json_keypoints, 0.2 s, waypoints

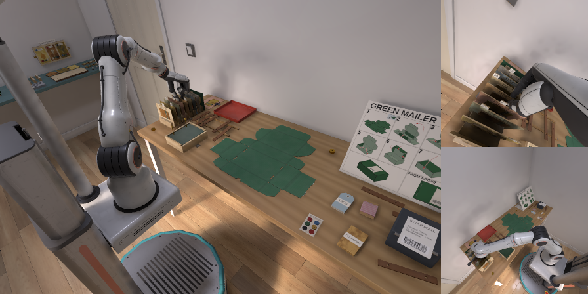R 641 410 133, 0 0 -100, 100 -3 0, 0, tips 21 54 176, 23 80 178, 9 62 105, -14 57 94, -30 55 84. Base. Camera -144 -701 749, 55 58 -60, 66 -74 -10
{"arm": {"points": [640.8, 410.2, 252.6, 630.8, 410.5, 132.6, 650.8, 409.8, 132.6], "thumb": [21.2, 53.7, 176.4], "index": [22.7, 80.4, 178.2], "middle": [8.9, 61.9, 105.4], "ring": [-13.9, 56.8, 94.0], "little": [-30.0, 55.3, 84.3]}, "base": [0.0, 0.0, 0.000]}

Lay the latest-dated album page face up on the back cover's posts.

{"arm": {"points": [640.3, 410.0, 252.9, 630.7, 410.6, 132.8, 651.0, 410.0, 132.9], "thumb": [21.2, 57.8, 176.4], "index": [23.2, 75.3, 178.2], "middle": [8.9, 61.9, 105.2], "ring": [-13.9, 57.4, 94.5], "little": [-29.6, 55.3, 84.4]}, "base": [0.1, -0.3, 0.000]}
